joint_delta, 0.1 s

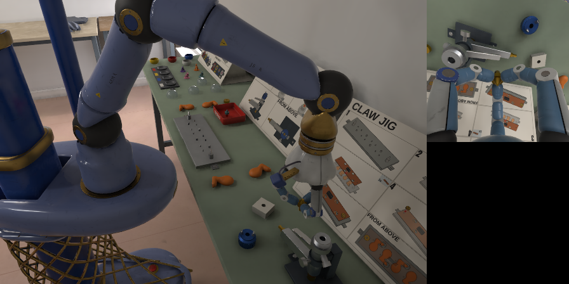R joints 29 30 15 86 -8 65 -113, 536 -158 155, -1 1 -100, -18 98 1, 13, tips 0 -15 131, 12 7 131, -13 7 131. Torso joints 478. Base. Camera 391 -610 605, -6 83 -55, 100 7 -1

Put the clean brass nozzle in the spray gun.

R531542512397485563385487t500508495i489494492m510494493 B500500500
